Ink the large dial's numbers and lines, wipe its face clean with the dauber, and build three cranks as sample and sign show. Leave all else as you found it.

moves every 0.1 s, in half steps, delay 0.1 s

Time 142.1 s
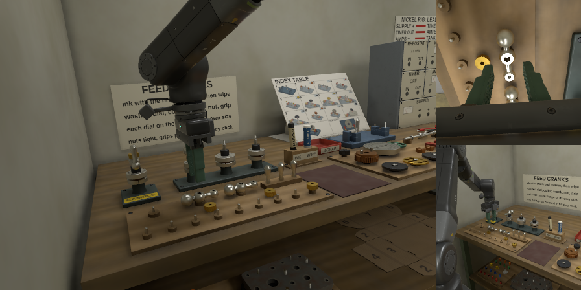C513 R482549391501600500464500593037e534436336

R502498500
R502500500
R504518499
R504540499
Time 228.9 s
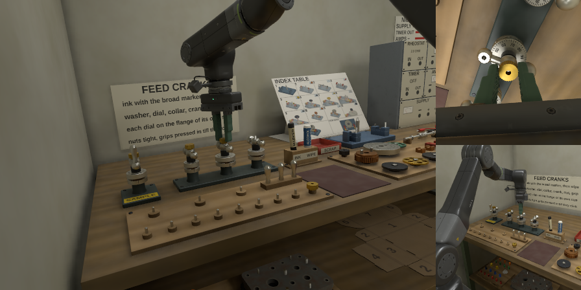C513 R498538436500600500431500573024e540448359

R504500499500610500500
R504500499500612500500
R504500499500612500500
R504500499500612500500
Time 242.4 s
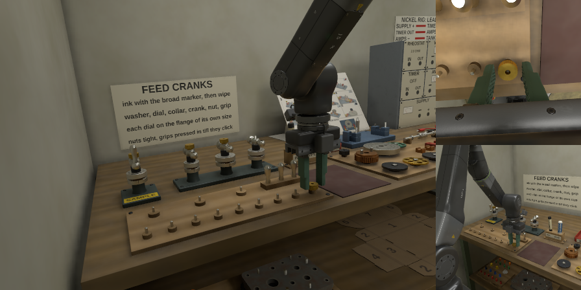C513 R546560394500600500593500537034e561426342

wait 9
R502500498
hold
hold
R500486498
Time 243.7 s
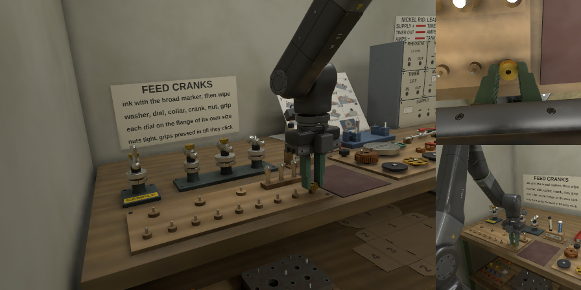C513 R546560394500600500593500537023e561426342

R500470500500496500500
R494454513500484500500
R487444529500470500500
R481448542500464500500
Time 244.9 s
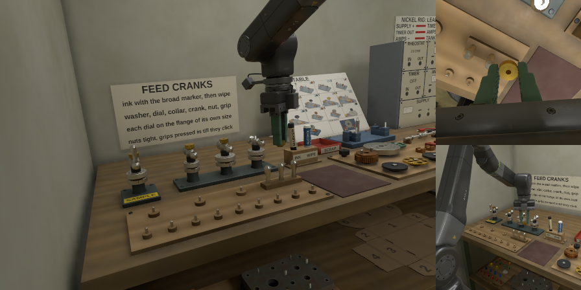C513 R533539421500600500555500584023e559430348

R469476565500464502500
R469474565502464500500
R469476565502464500500
R472478558500466500500
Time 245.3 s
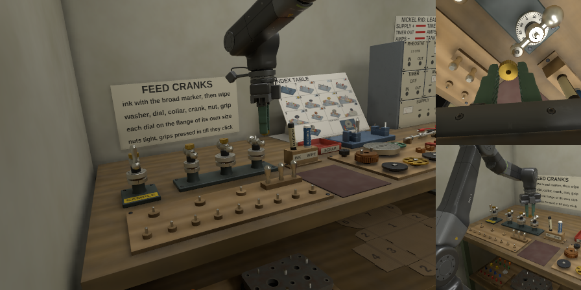C513 R526534435500600500529500596023e555437356

R478482547500472502500
R489490526500484502500
hold
hold
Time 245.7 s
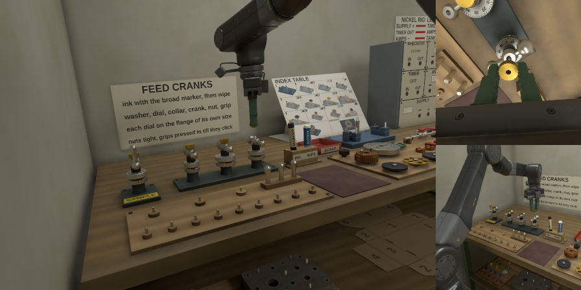C513 R521530445500600499510501600023e552443362

hold
R504518497
R506538499
R506540499
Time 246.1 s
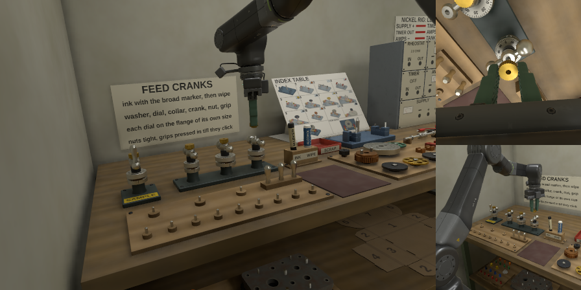C513 R521532445500600500509500600023e552444363

R504526497
R502510498502500500500
hold
hold
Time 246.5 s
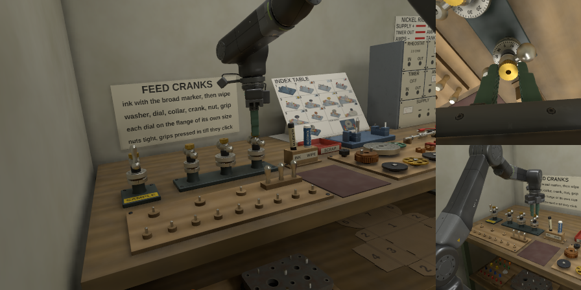C513 R522538445500600500509500600023e551445364

R500502498500542500500
R501502496500586500500
R502502498500602500500
R502502498500604500500
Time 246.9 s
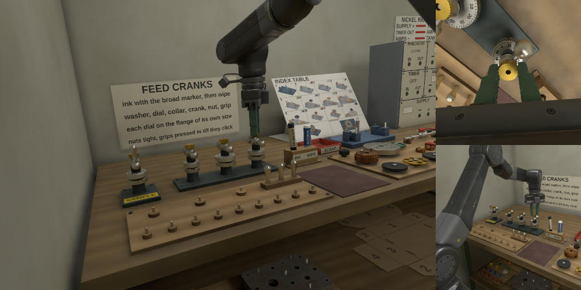C513 R522538445500600500539500592023e551445364

R502502498500604500500
R502500498500604500500
R500500498500604500500
R500500498500604500500
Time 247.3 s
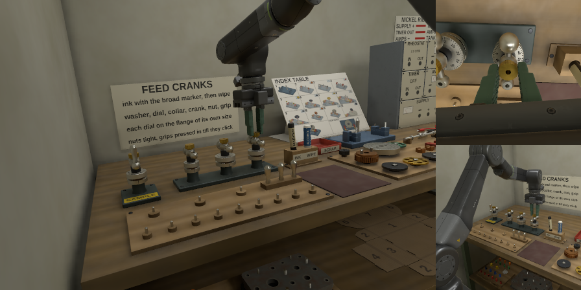C513 R522538445500600500592500539023e551445364

R502500498500604500500
R502500498500602500500
R502500498500602500500
R502500498500602500500
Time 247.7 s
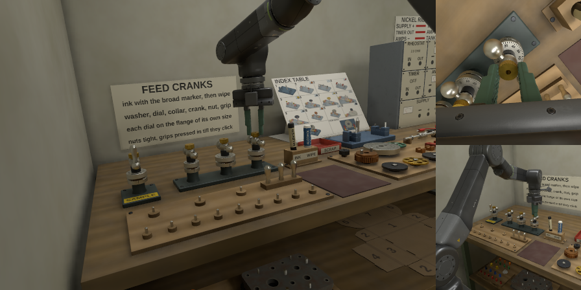C513 R522538445500600500593500463023e551445364

R502500498500604500500
R502500498500604500500
R502500498500602500500
R502500498500602500500
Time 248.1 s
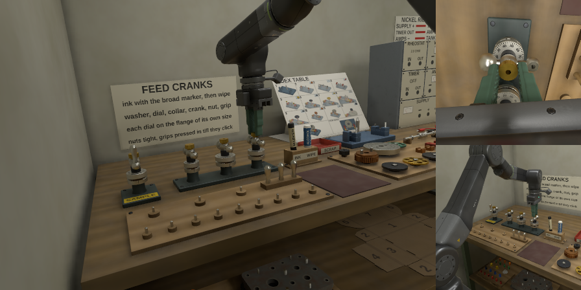C513 R522538445500600500541500409023e551445364

R502500498500602500500
R502500498500602500500
R502500498500604500500
R502498498500596500500
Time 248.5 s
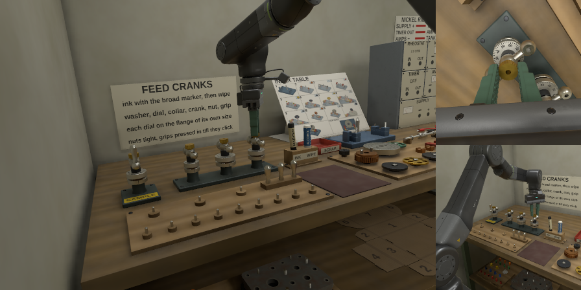C513 R522538445500600500466500406023e551445364

R502498498500560500500
R502498498500522500500
hold
hold
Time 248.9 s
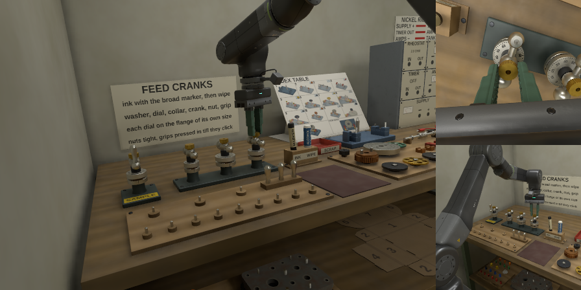C513 R522538445500600500427500431023e551445364

R502498498500500500510
R502498498500500500508
hold
hold
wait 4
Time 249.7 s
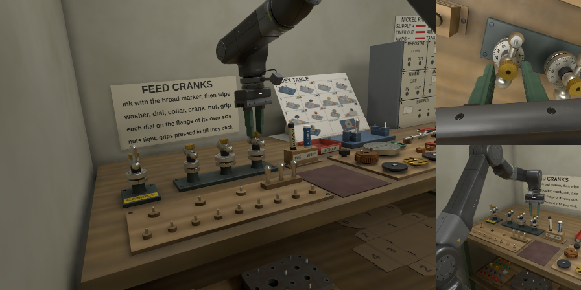C513 R522538445500600500427500432031e551445364

R500500498500492500500
R500500498500454500500
R502498498500412500500
R502498500500392500500
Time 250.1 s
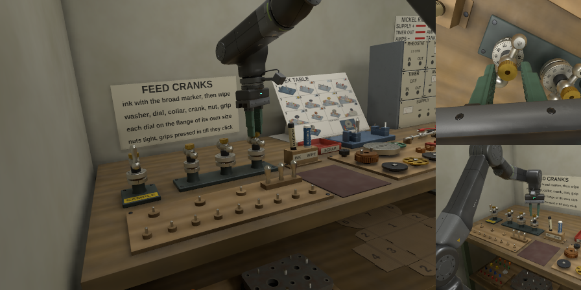C513 R522538445500600500445500416031e551445364

R502498500500390500500
R502498498500390500500
R502498498500388500500
R502498498500388500500
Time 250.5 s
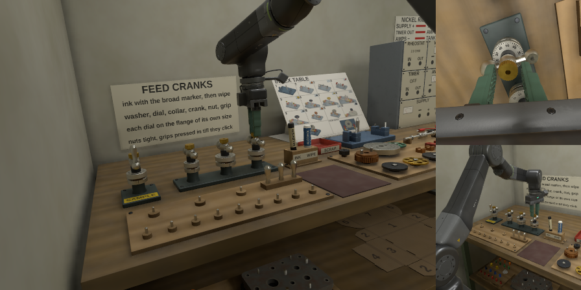C513 R522538445500600500525500403031e551445364

R502500498500390500500
R502498498500390500500
R500498498500388500500
R500498500498388500500
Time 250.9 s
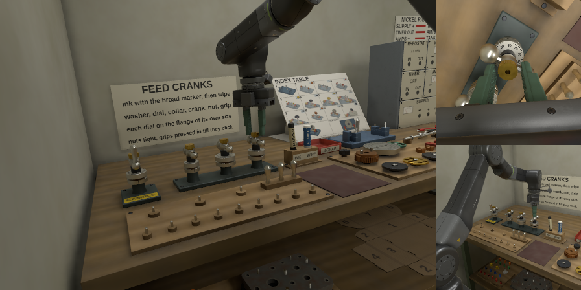C513 R522538445500600500588500453031e551445364

R502500500498390500500
R502500498500390500500
R502498498500388500500
R502496498500388500500
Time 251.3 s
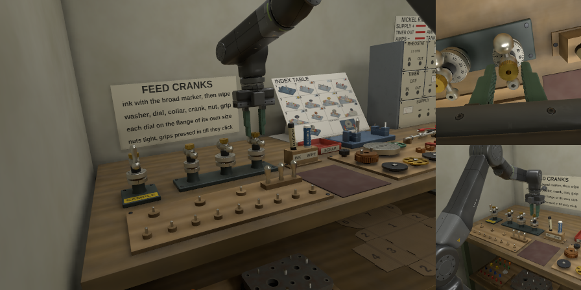C513 R522538445500600500594500534031e551445364

R502498500500390500500
R502498498500390500500
R502498498500388500500
R500498498500388500500
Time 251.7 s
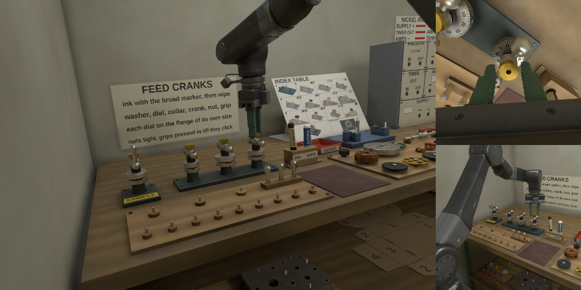C513 R522538445500600500538500593031e551445364

R500498498500390500500
R502500498500390500500
R502498500500388500500
R502498500500388500500
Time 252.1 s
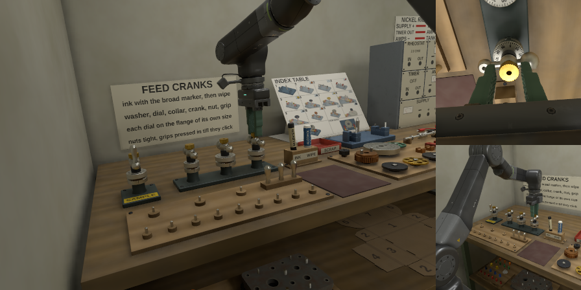C513 R522538445500600500456500590031e551445364

R502498498500390500500
R502498498500390500500
R502498498500390502500
R502500498500388500500
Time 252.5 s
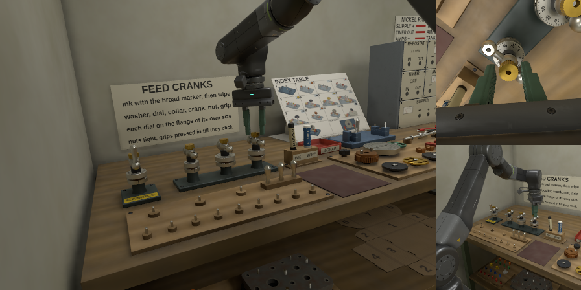C513 R522538445500600500404500528031e551445364

R502498500500396500500
R500498498500436500500
R502498498500478500500
R502498498500496500500
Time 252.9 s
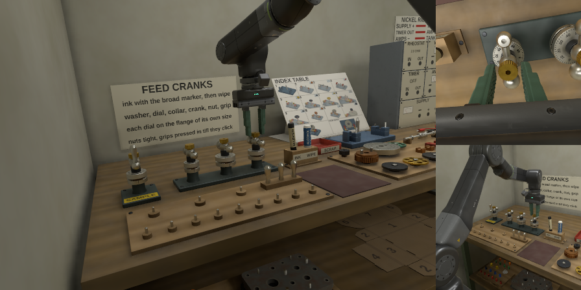C513 R522538445500600500405500469031e551445364

R502498500500500500483
hold
hold
hold
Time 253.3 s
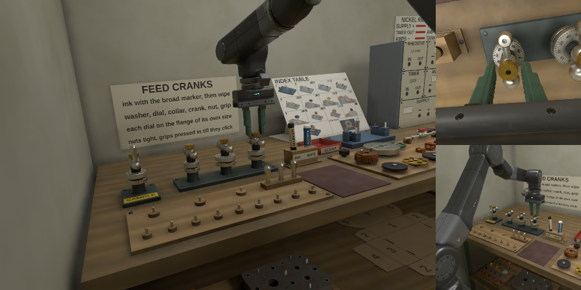C513 R522538445500600500405500469026e551445364

hold
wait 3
R502500498500546500500
R502500498500592500500
R502500498500610500500
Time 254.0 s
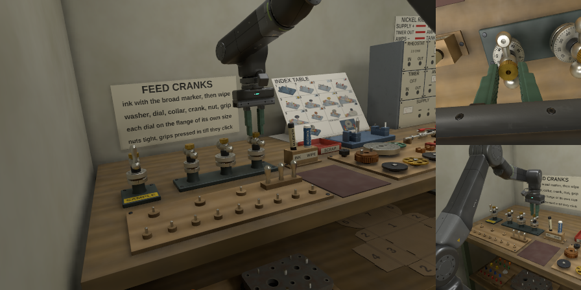C513 R522538445500600500402500482024e551445364

R502500498500610500500
R502500498500610500500
R502500498500612500500
R502500498500612500500
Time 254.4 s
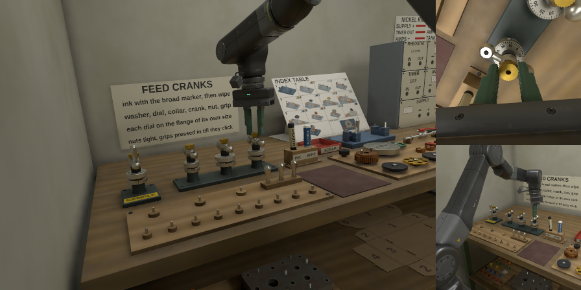C513 R522538445500600500420500560024e551445364

R502500498500612500500
R502500498500610500500
R502500498500610500500
R502500498500612500500
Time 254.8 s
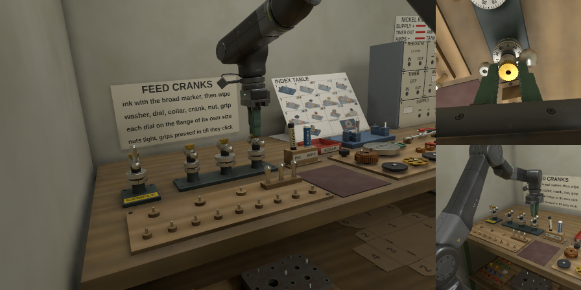C513 R522538445500600500491500600024e551445364

R502500498500612500500
R502500498500610500500
R502500498500610500500
R502500498500612500500
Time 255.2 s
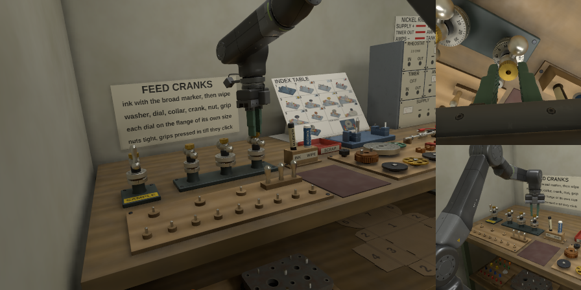C513 R522538446500600500568500574024e551445364

R502500498500612498500
R501500496500610498500
R501500496500610500500
R501500496500612500500
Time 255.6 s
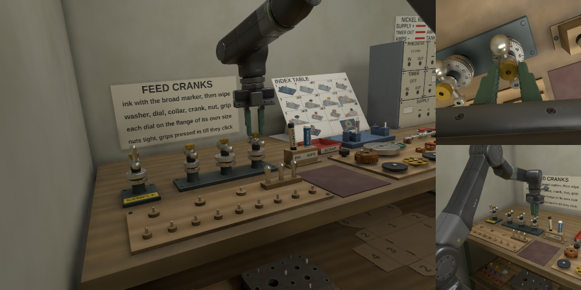C513 R522538446500600500600500500024e551445364

R501500496500612500500
R501500496500610500500
R501500496500610500500
R502500498500612500500
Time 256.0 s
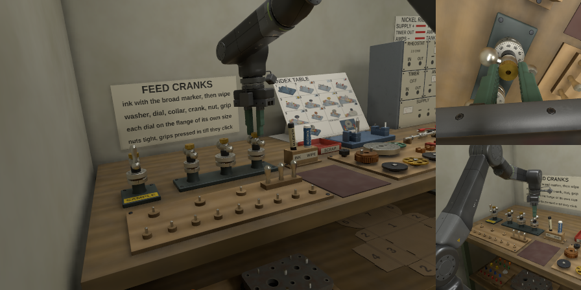C513 R522538446500600500567500426024e551445364

R502500498500612500500
R502500498500610500500
R500500498500610500500
R500500498500612500500
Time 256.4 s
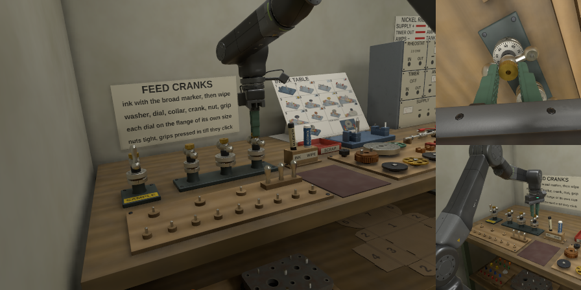C513 R522538445500600500490500401024e551445364

R500500498500604500500
R500500498500564500500
R502500498500524500500
hold
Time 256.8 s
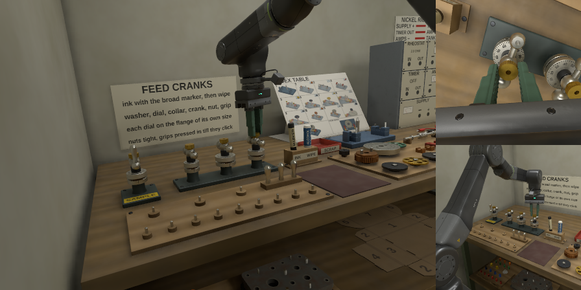C513 R522538445500600500429500430024e551445364

hold
R502498498500498500510
R502498498500498500507
hold
hold
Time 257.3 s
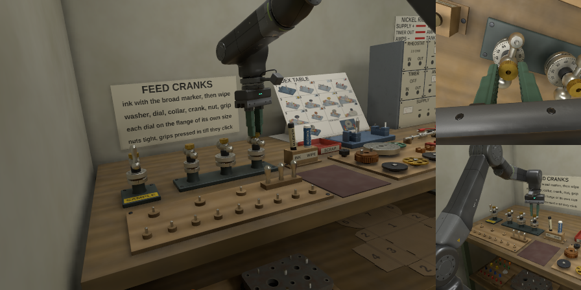C513 R522538445500600500427500431024e551445364

hold
R500498498
R500500498500492500500
R502500498500454500500
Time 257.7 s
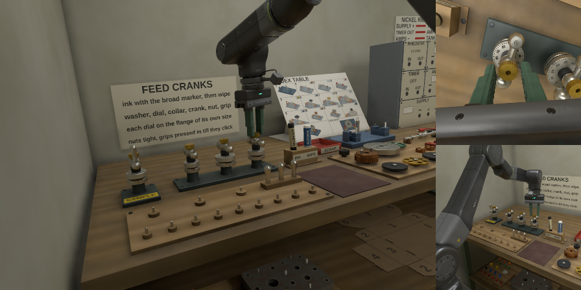C513 R522538445500600500428500431031e551445364

R502498500500412500500
R502496500500394500500
R502498498500390500500
R502498498500388500500
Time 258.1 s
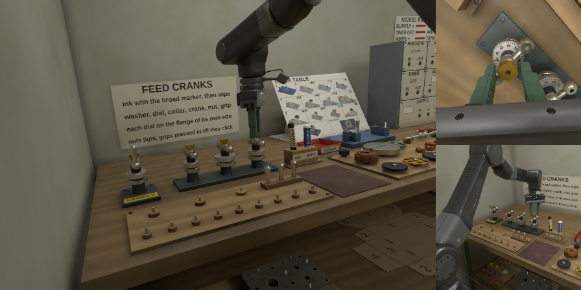C513 R522538445500600500474500404031e551445364

R500498498500388500500
R500498498500390500500
R502500500500390500500
R502500500500390500500
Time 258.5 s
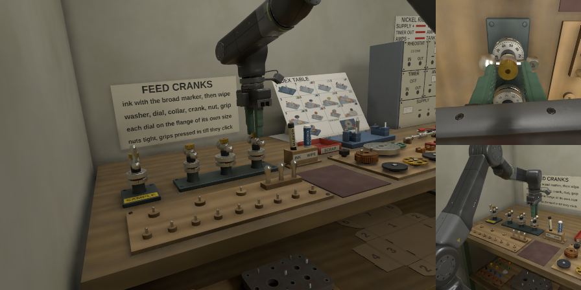C513 R521538445500600500554500416031e551445364

R502498498498388500500
R502498498498388500500
R502498498500390500500
R502498498500390500500
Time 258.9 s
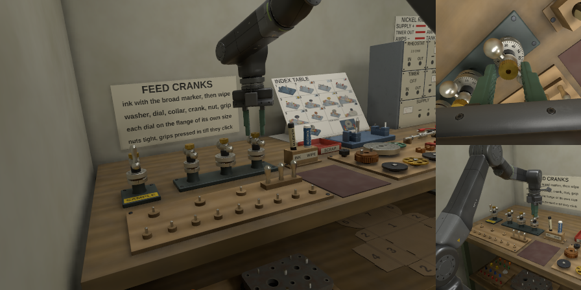C513 R522538445500600500599500484031e551445364

R502498498500388500500
R502500500500388500500
R502498500500390500500
R500498498500390500500
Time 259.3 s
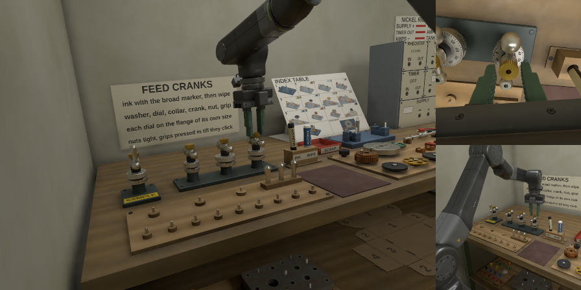C513 R522538445500600500578500562031e551445364

R500498498500390500500
R502498498500388500500
R502498498500388500500
R502498498500390500500
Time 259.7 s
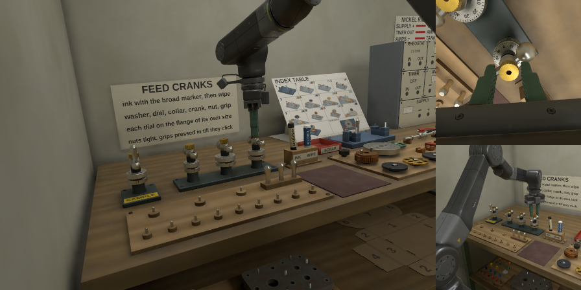C513 R522538445500600500507500600031e551445364

R502498498500390500500
R502498500500388500500
R502500500500388500500
R502500498500390500500
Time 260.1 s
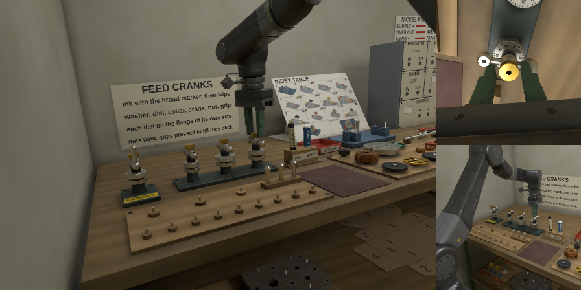C513 R522538445500600500431500572031e551445364

R502498498500390500500
R500498498500388500500
R500498498500396500500
R502498498500436500500
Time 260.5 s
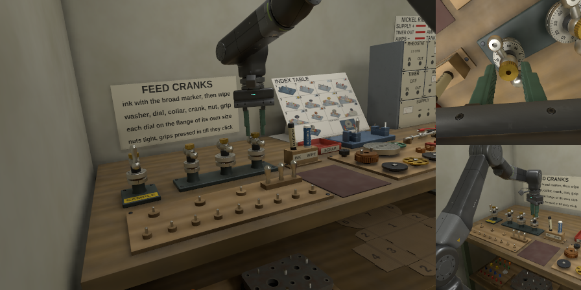C513 R522538445500600500400500497031e551445364

R502498500500478500500
hold
R502498498500500502483
R502498498
